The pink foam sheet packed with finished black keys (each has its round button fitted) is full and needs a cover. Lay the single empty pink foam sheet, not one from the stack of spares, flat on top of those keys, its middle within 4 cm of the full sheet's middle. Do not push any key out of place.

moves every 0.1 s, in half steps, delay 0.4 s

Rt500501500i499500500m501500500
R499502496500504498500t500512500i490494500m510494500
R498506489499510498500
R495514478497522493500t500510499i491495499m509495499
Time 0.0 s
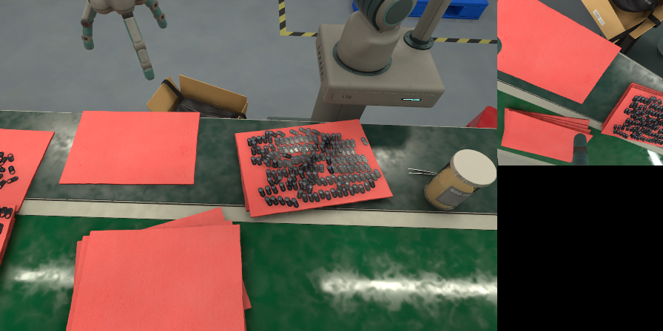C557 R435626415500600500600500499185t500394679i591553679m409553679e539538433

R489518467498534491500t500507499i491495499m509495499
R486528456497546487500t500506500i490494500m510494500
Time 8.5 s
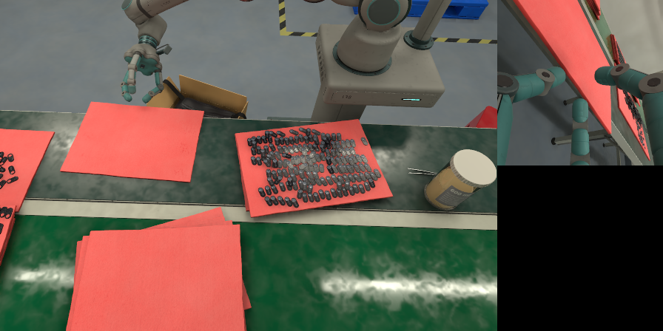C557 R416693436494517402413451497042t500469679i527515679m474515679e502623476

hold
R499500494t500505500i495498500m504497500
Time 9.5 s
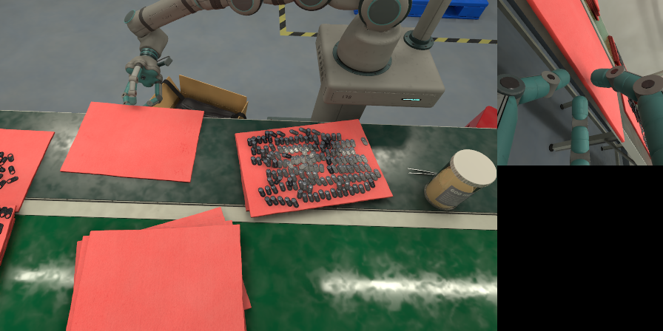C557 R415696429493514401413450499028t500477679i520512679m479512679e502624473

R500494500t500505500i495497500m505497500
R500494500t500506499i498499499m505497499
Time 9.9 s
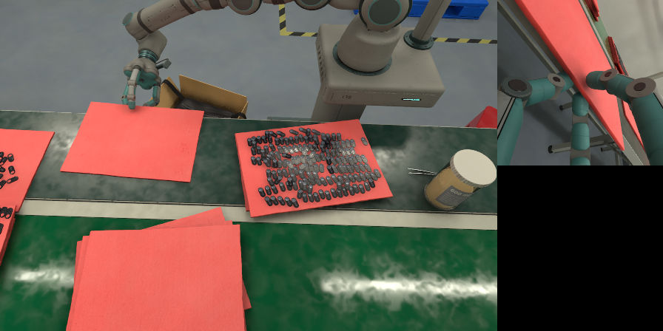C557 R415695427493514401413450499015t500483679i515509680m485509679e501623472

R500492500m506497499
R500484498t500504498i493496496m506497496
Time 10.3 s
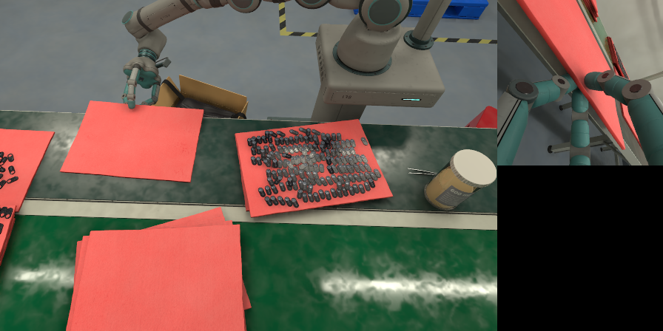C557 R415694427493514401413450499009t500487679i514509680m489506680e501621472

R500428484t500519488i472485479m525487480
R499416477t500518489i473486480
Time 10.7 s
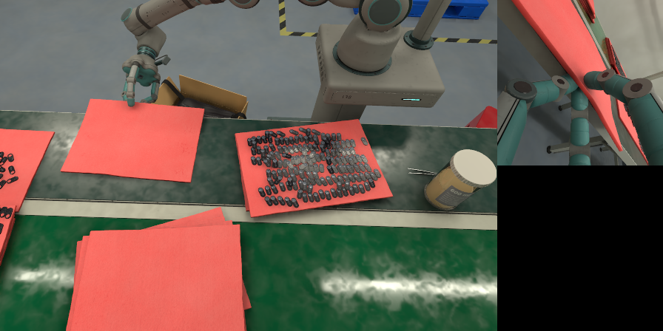C557 R415690427493514401413450499005t500488678i514507679m492503678e501617472

R498404458
R502402455
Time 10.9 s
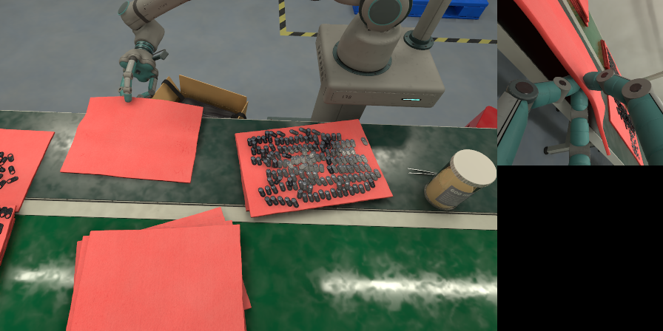C557 R415683425493514401413450499002t500490677i513506679m493503677e501609471

R511404455
R522414460
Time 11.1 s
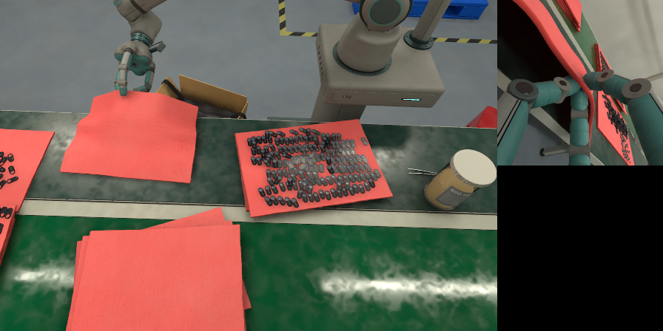C557 R415670420493514401413450499002t500490677i513506679m493503677e502595468

R529424466
R524446477
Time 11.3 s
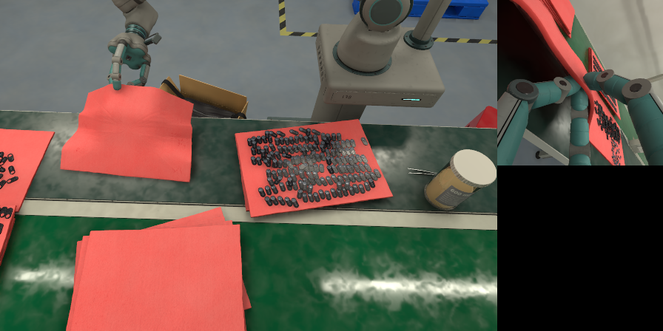C557 R415660415493514401413450499002t500490677i513506679m493503677e504586466

R515466487
R508486494
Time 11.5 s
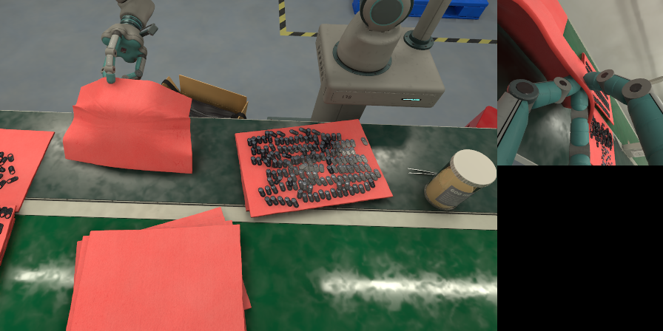C557 R416652412493514401413450499002t500490677i513506679m493503677e506581464

hold
hold
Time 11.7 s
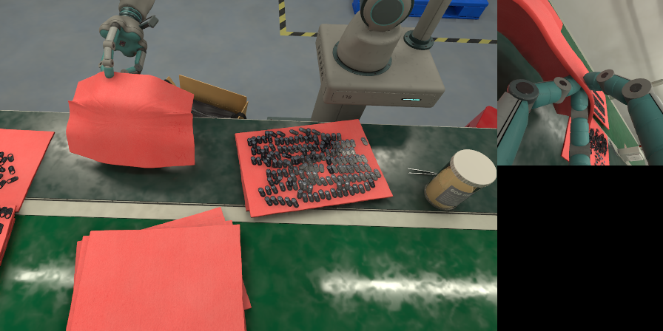C557 R419641407493514401413450499002t500490677i513506679m493503677e510570461

hold
R513498497
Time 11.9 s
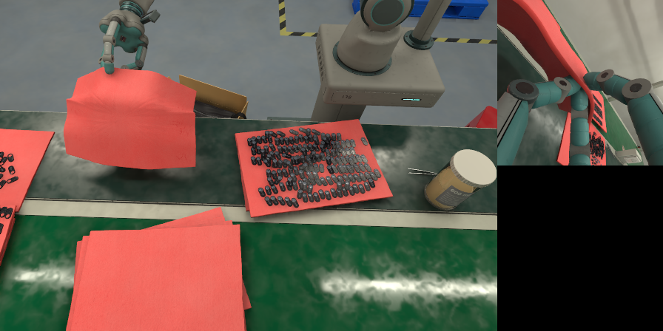C557 R421639406493514401413450499002t500490677i513506679m493503677e511568461

R530498495500498500500
R552498488502494500500
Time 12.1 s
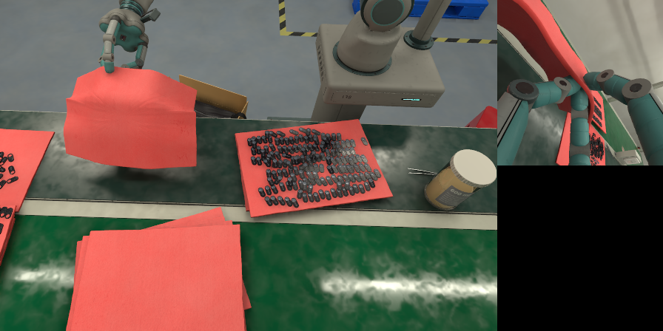C557 R421639406493514401413450499002t500490677i513506679m493503677e511568461

R576496481504492499500
R592494477506492499500
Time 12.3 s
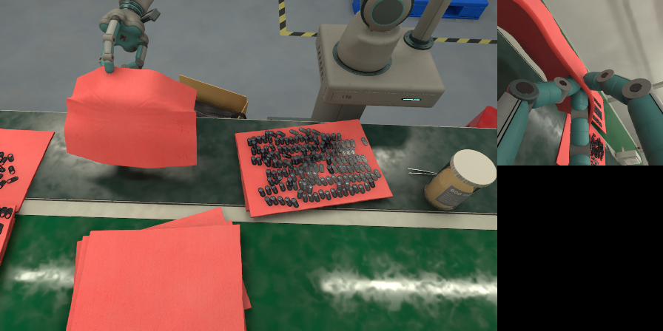C557 R421639406493514401413450499002t500490677i513506679m493503677e511569461

R600496476506492501500
R603496475506490501500
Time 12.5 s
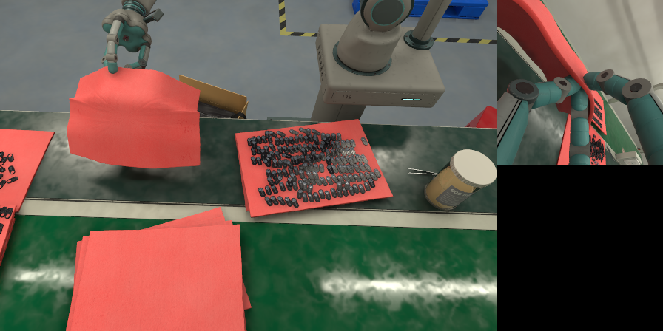C557 R426639405494514401413450498002t500490677i513506679m493503677e514564460

R603494475506488499500
R603494475504488499500
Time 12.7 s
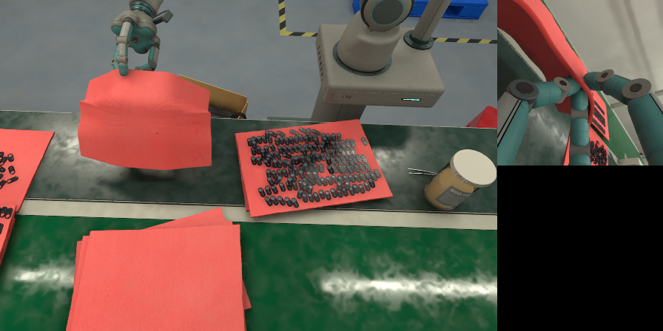C557 R432638403496515401413450496002t500490677i513506679m493503677e516561459

R603496475504490499500
R603496475506490499500
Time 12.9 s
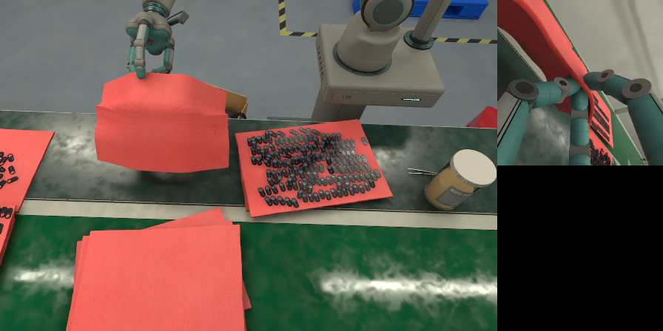C557 R446638400499518402414450492002t500490677i513506679m493503677e525552457

R604496475506488499500
R603494475506488501500
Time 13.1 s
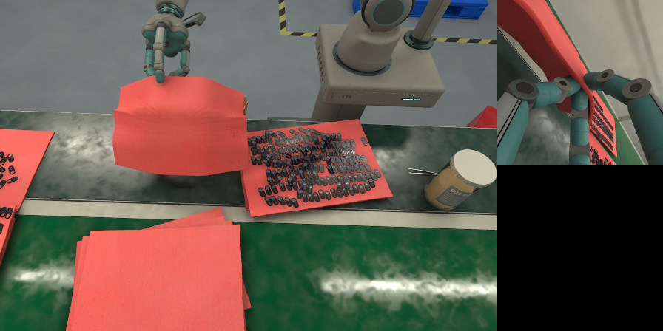C557 R458637397503520402414450487002t500490677i513506679m493503677e531546455

R603494475506490501500
R603496475504490499500
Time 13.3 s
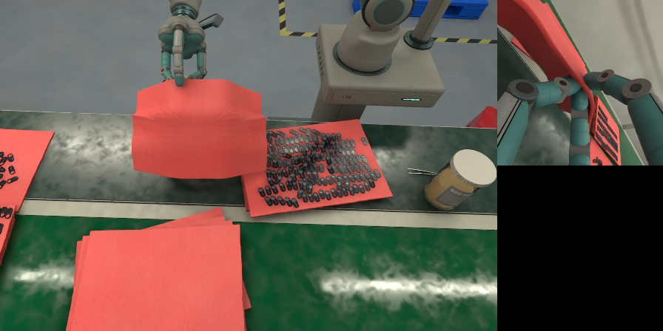C557 R469637394505522403415451484002t500490677i513506679m493503677e537542454

R603496475504488499500
R603494475506488499500
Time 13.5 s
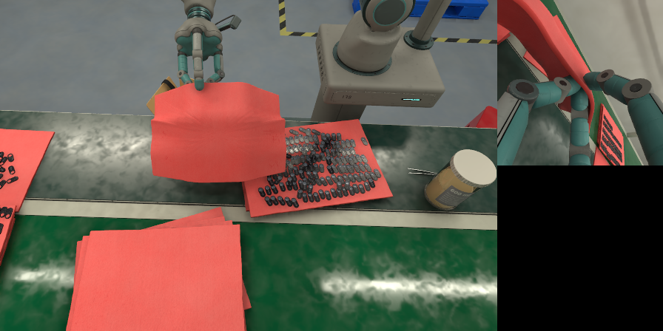C557 R481637392509524403415451480002t500490677i513506679m493503677e544538452

R603494475506490499500
R603494475504490499500
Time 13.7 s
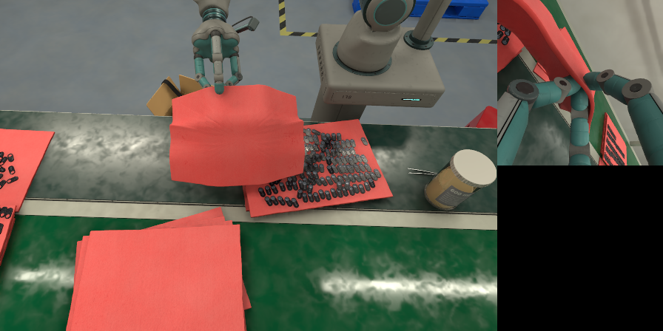C557 R493636389512526404416451476002t500490677i513506679m493503677e552534451

R601496474504490499500
R594496477506490501500
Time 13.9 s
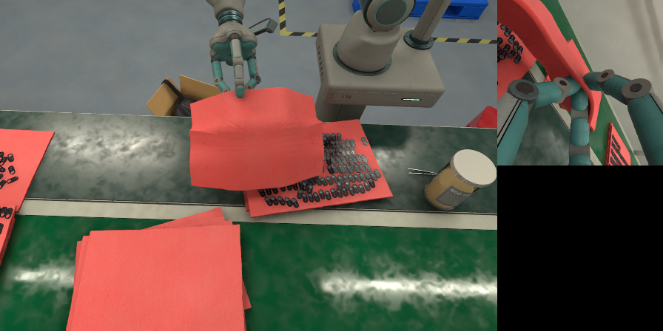C557 R502636387515527405417451473002t500490677i513506679m493503677e555532450

R585496479504490501500
R563508484502492499500
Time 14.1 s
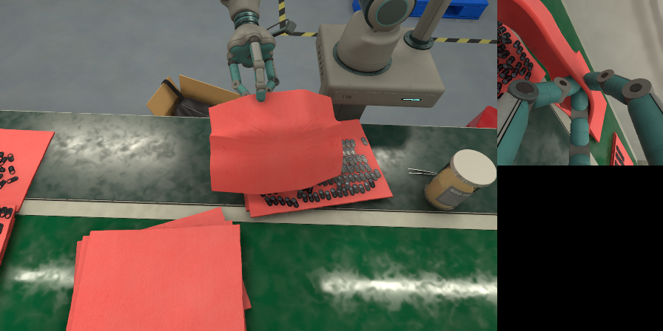C557 R516635383518530406418452468002t500490677i513506679m493503677e568528449

R537522492
R513536505
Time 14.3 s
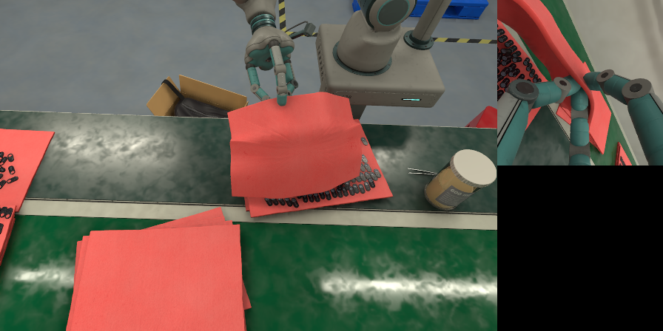C557 R527635381521532408419453465002t500490677i513506679m493503677e577527449

R500544518500498500500
R491540529
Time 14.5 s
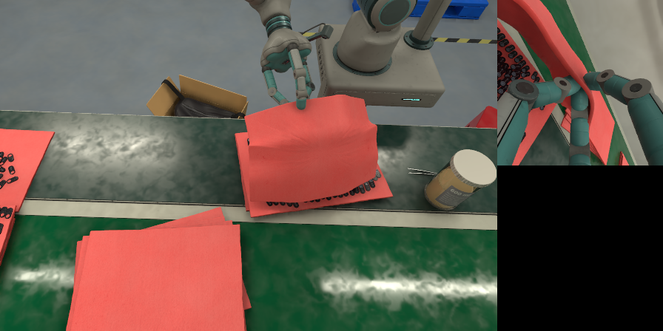C557 R536635378524533409421453462002t500490677i513506679m493503677e582526449

R489532538
R487530544
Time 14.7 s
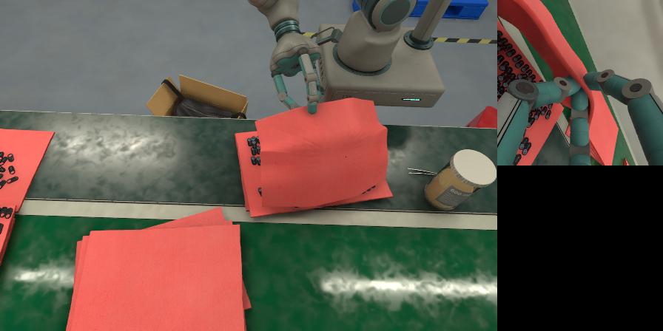C557 R539638378525534409421453461002t500490677i513506679m493503677e579527449

R487532544
R488536542502500500500
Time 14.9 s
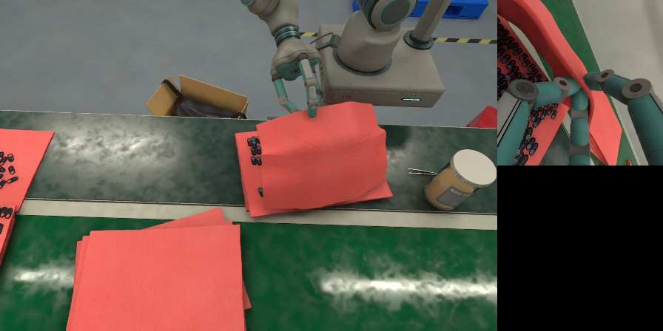C557 R539643381526534409421453460002t500490677i513506679m493503677e572529448

R490540541e446518512
R489546538
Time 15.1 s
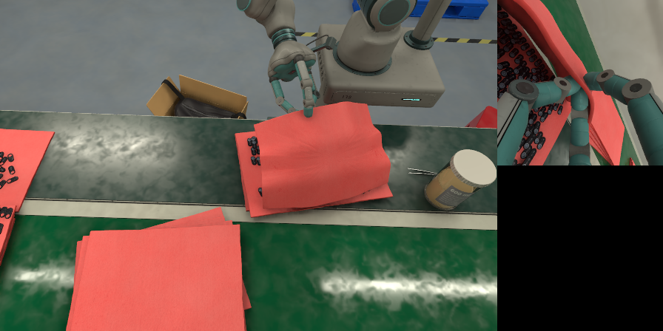C557 R538647385526533409421453460002t500490677i513506679m493503677e568530449

R490548535
R491548529
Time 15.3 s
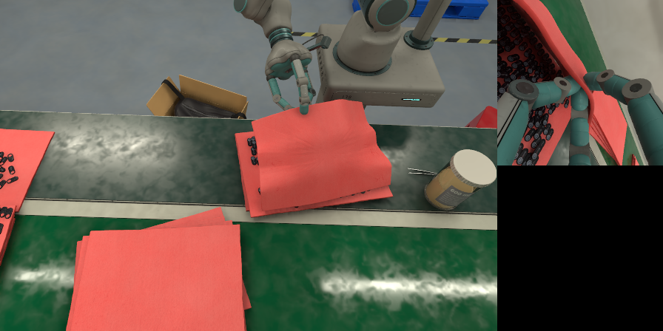C557 R536651390526533409421453460002t500490677i513506679m493503677e562532450

R494550525
R497548522
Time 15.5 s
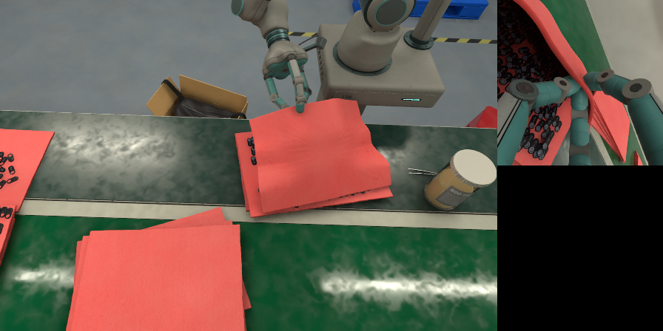C557 R535655395526534409421453460002t500490677i513506679m493503677e555535451

R496546518
R497544514
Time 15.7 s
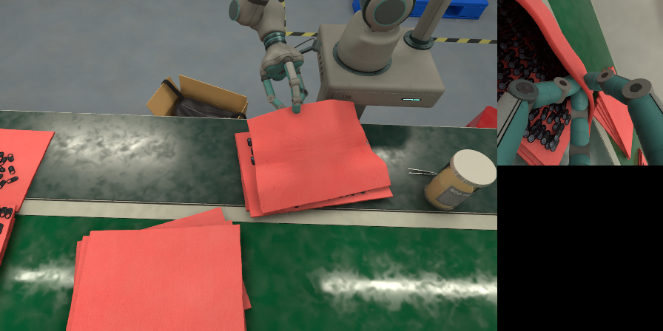C557 R534661399526534409421453460002t500490677i513507679m493503677e549539453

R498540510
R498538508
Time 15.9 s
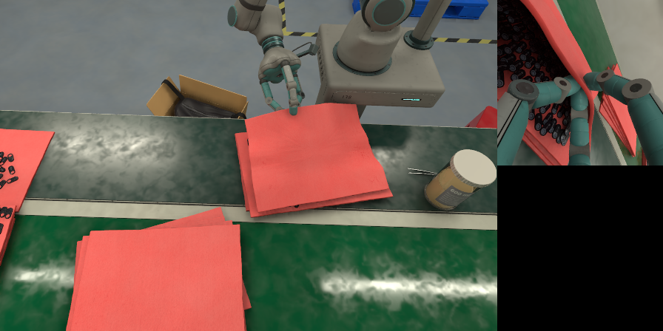C557 R533666401526533409421453460002t500490677i513507679m493503677e543543455

R499534506
R499528506
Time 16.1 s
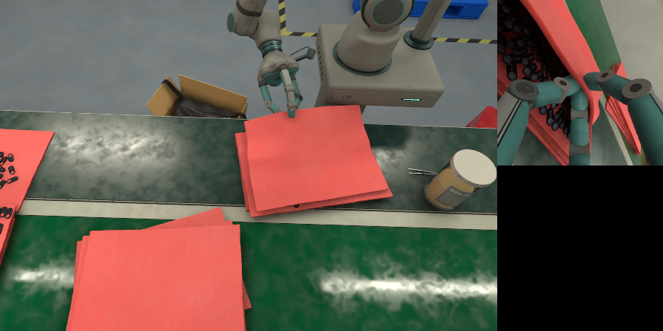C557 R533671403526533409421453460002t500490677i513507679m493503677e539547456

R499524504
R500514502
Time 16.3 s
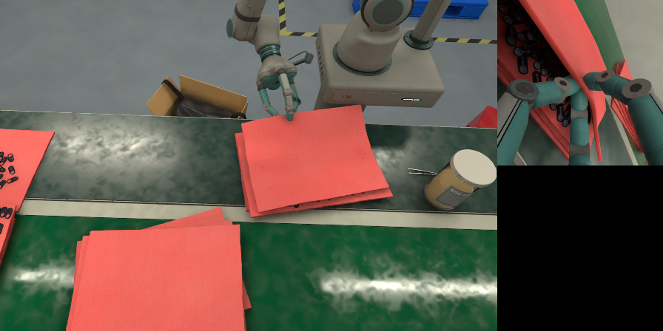C557 R533676404526534409421453460002t500490677i513507679m493503677e535550457

hold
hold
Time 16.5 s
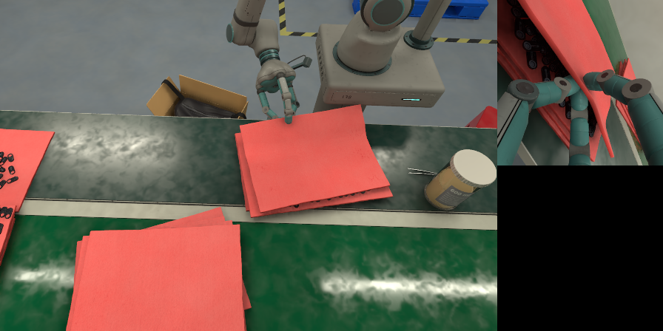C557 R533680405526534409421453460002t500490677i513507679m493503677e533553458

hold
hold
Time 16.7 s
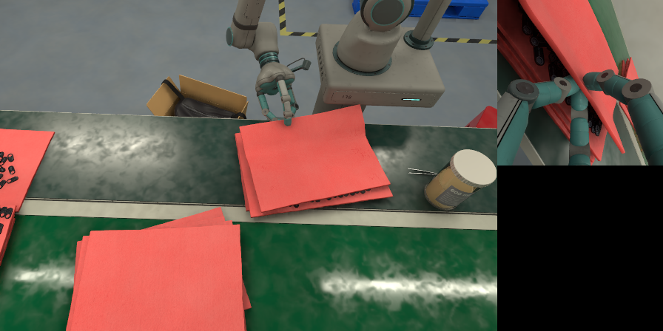C557 R532682405526534409421453460002t500490677i513507679m493503677e532554459

hold
Rt500510494i483491490m515492490
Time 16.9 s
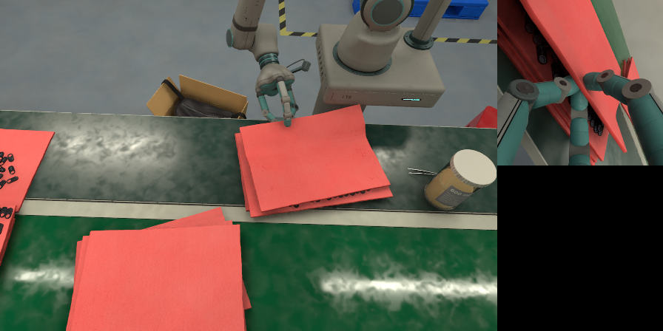C557 R532682405526534409421453460002t500490677i513507679m493503677e532554459

R500498500t500502499i497498498m503499498
R500496500t500498500i501501500m499501500
Rt500496500i503502500m497502500
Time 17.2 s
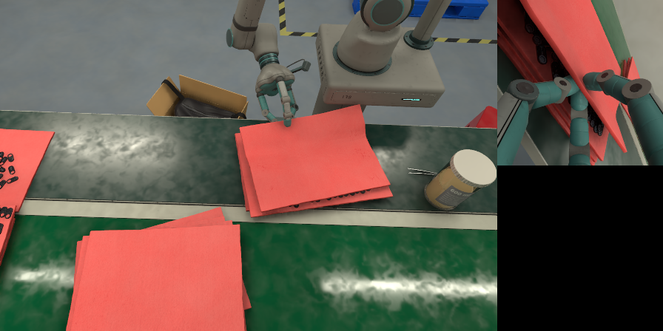C557 R532682405525534409421453460002t500490677i513507679m493503677e532554458

R500498500t500492500i506504499m491506500
R500498500t500490501i508505499m487509500
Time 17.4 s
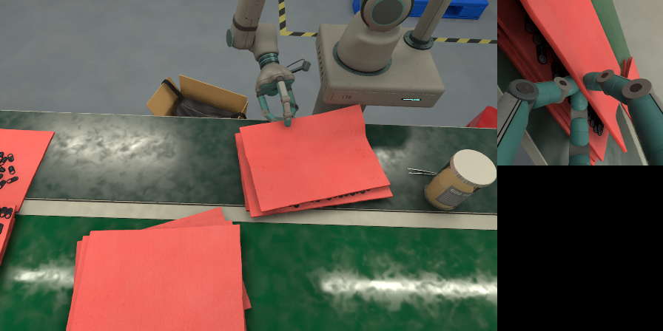C557 R532682405525534409421453460003t500490677i513507679m492503678e532554458

Rt500492501i505504500m490507501
R500498502t500495501i502501500
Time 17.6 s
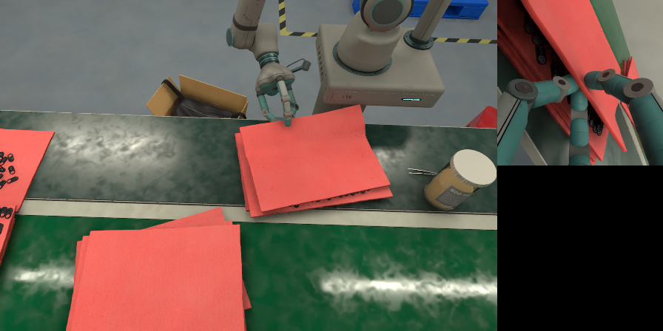C557 R532682405525534410421453460007t500487677i516508679m491504678e532554458

R498496510i499500500
R494496517
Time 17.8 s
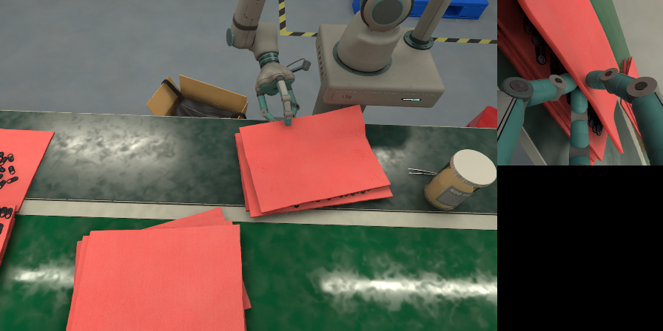C557 R532682405525534410421453460015t500483677i518510678m487506677e532554458

R491498531
R488494540
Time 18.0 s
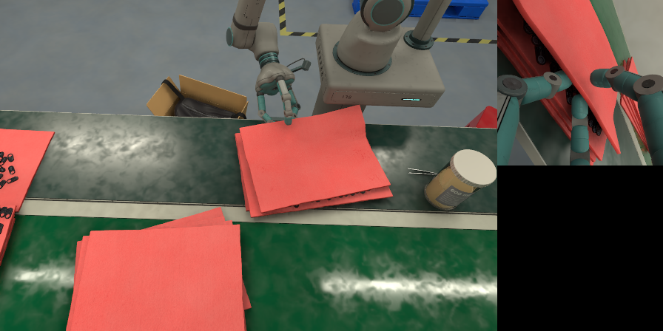C557 R532681405526534410421453460027t500478678i522512678m480511678e532554458

R487482544
R489470547
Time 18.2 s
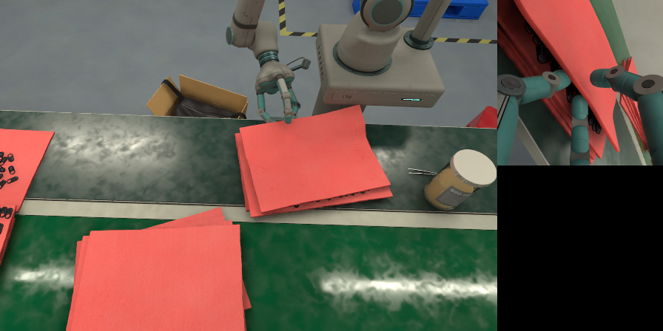C557 R532681407526534410421453460028t500477679i521512678m479511678e533553460

R489464547
R487462544
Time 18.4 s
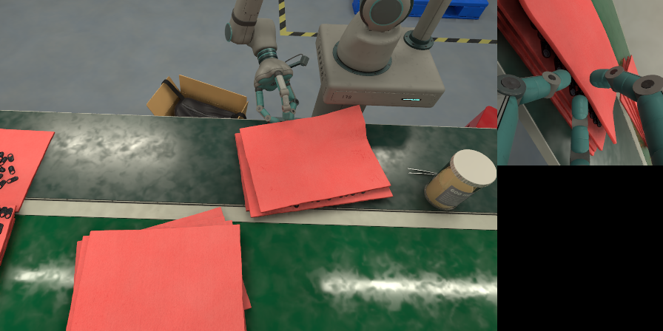C557 R530680412525534409421453460028t500477679i521512678m479511678e533553462

R490472533
R495484519
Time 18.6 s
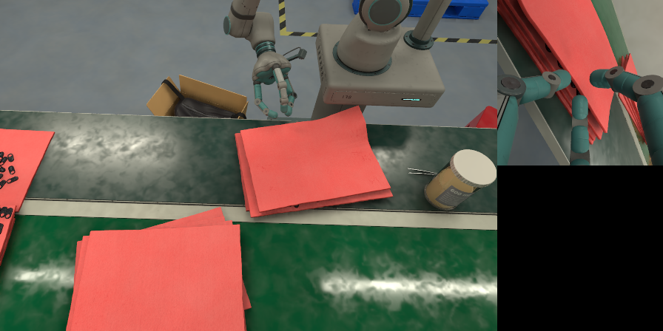C557 R529678416525534409421453460028t500477679i521512678m479511678e534553463

R498492508
hold
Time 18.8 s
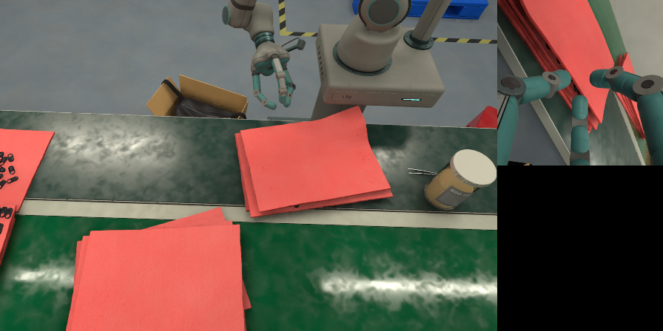C557 R528674421525534409421453460028t500477679i521512678m479511678e537550465

hold
R504498491506500499500t500504500i497498500m503498500
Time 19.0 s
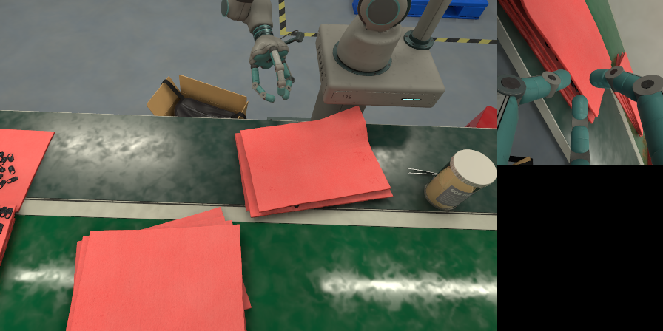C557 R527671425525534410421453460028t500477679i521512678m479511678e539547467

R507496479515498497500
R513494464528496494500t500504500i497498500m504498500
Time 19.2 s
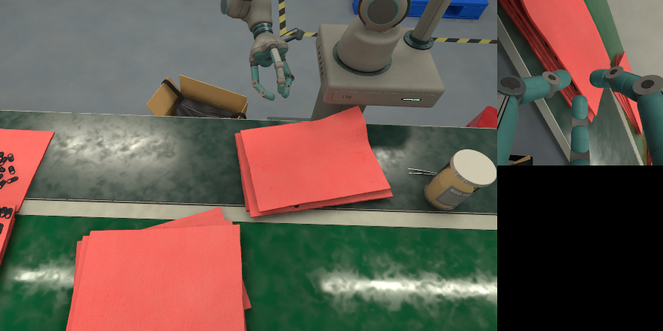C557 R527671425525534410421453460028t500477679i521512678m479511678e539547467

R518492449539494493500t500504500i496498500m504498500
R520490441543494492500
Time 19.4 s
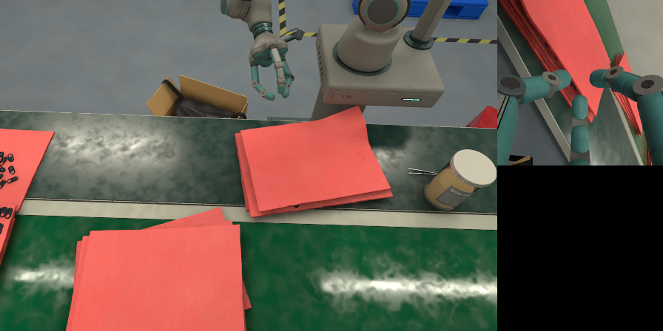C557 R527671424525536410421454459027t500477679i520512678m480511678e540546466

R521490439543494492500t500505498i494497497m506497497
R520490441541494493500t500500499i499500500m501500500
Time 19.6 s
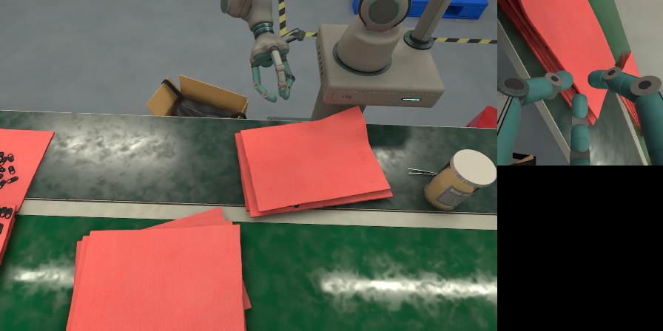C557 R529670420528544415421460454021t500480679i518510678m482510678e545542461

R519490445539494493500t500505498i494496497m507497497
R519492447539496493500t500509496i489493494m511494494
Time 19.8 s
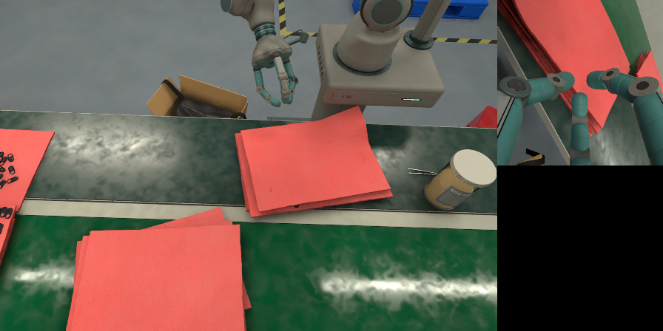C557 R531670414531557424421471446017t500483679i516509679m484509679e554535453

R524492450539496493500t500511495i487492492m513492492
R529492455539494493500t500495503i505503504m494503504
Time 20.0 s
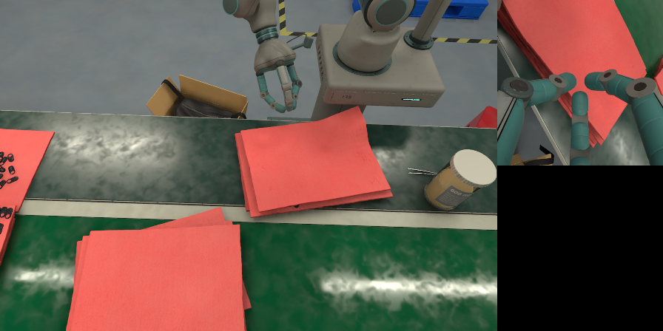C557 R534669408535567435422482440011t500485677i513508677m487507677e563531448

R538494460541494491500i506504504m493504504
R552496469545494492500
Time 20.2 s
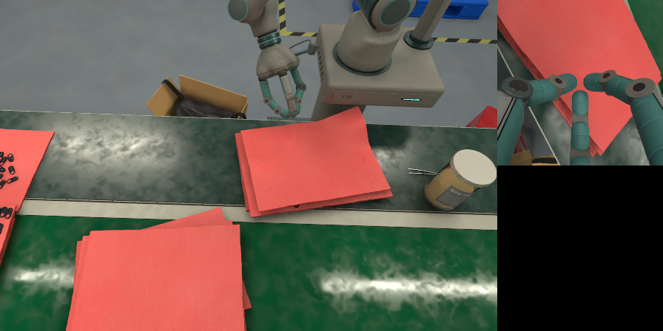C557 R536669402538576447423494437002t500489676i510505675m491505675e570528445

R568496483547494491500
R579498496547494491500
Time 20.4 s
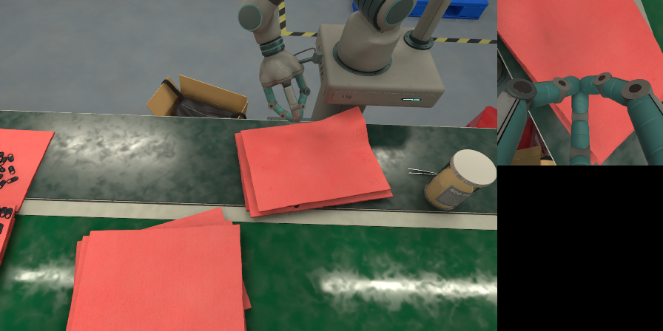C557 R539668398541582460424506435000t500489676i509505675m492505675e574527443

R585500506545496492500
R591502513543496492500
